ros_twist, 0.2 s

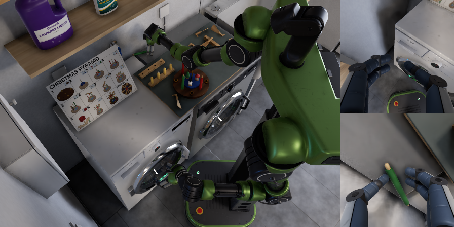R 505 -739 870, 13 1 -99, -7 100 0, 32, tips 0 -25 146, 12 23 147, -12 23 147. L 416 127 974, 69 -15 -71, -21 -98 0, 26, tips 0 22 145, 12 -21 147, -12 -21 146. Base. Camera 373 524 2198, -1 -51 -86, -100 -1 1

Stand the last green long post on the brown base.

right_twist: {linear: {x: -0.015, y: 0.021, z: -0.003}, angular: {x: -0.04, y: 0.13, z: 0.32}}
right_gripper: {position: 0.032}
right_thumb: {thumb_x: 0.000, thumb_y: 0.000, thumb_z: 0.000}
right_index: {index_x: 0.000, index_y: 0.000, index_z: 0.000}
right_middle: {middle_x: 0.000, middle_y: 0.000, middle_z: 0.000}
left_twist: {linear: {x: 0.000, y: 0.000, z: 0.000}, angular: {x: 0.00, y: 0.00, z: 0.00}}
left_gripper: {position: 0.025}
left_thumb: {thumb_x: 0.000, thumb_y: 0.000, thumb_z: 0.000}
left_index: {index_x: 0.000, index_y: 0.000, index_z: 0.000}
left_middle: {middle_x: 0.000, middle_y: 0.000, middle_z: 0.000}
cmd_vel: {linear: {x: 0.000, y: 0.000}, angular: {z: 0.00}}
